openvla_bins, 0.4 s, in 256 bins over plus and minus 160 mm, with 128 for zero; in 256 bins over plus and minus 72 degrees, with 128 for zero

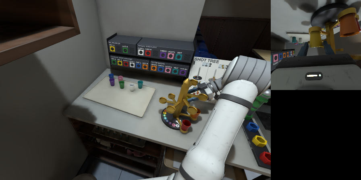R 320 40 739, -83 41 38, -4 63 -77, 52. Base. Head -6 39. Camera 621, 0 -77 -63

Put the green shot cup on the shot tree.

135 127 126 128 128 128 119 128 128 128 128 128
